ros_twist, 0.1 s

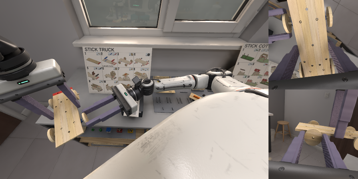R 335 17 200, 0 100 -1, 100 0 0, 43. L 400 78 216, -1 0 -100, 1 100 0, 72. Base. Head -33 49. Camera 136 -43 499, 55 -36 -75, -55 -84 0

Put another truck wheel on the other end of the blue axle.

right_twist: {linear: {x: 0.006, y: 0.018, z: 0.001}, angular: {x: 0.00, y: 0.00, z: 0.00}}
right_gripper: {position: 0.033}
left_twist: {linear: {x: 0.000, y: 0.000, z: 0.000}, angular: {x: 0.00, y: 0.00, z: 0.00}}
left_gripper: {position: 0.062}
cmd_vel: {linear: {x: 0.000, y: 0.000}, angular: {z: 0.00}}
head: {pan: 0.00, tilt: 0.00}
